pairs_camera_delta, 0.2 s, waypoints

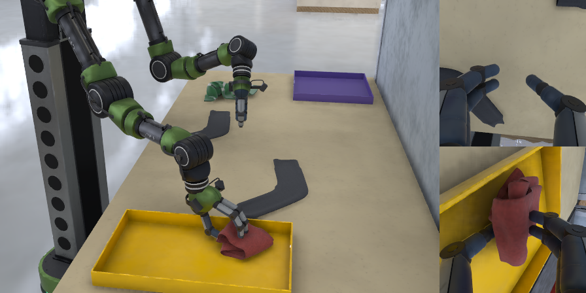R 33 220 1256, 63 78 0, 62 -50 -60, 37, tips 0 -24 144, 12 30 146, -12 30 146. L 72 -91 1715, 0 91 42, -5 42 -90, 37, tips 0 27 145, 12 -27 147, -12 -26 146. Base. Camera 1571, 0 -90 -43

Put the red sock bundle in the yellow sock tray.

R: position x=-1 y=+3 z=+3 rotation rx=+0.2 ry=-0.1 rz=+0.2 grip=+21 thumb thumb_x=+0 thumb_y=-19 thumb_z=+1 index index_x=+0 index_y=+2 index_z=+1 middle middle_x=+0 middle_y=+3 middle_z=+0 | L: position x=+0 y=+0 z=+0 rotation rx=+0.0 ry=+0.0 rz=+0.1 grip=-1 thumb thumb_x=+0 thumb_y=+0 thumb_z=+0 index index_x=+0 index_y=-1 index_z=+0 | base forward=+0 left=+0 turn_left=+0.0
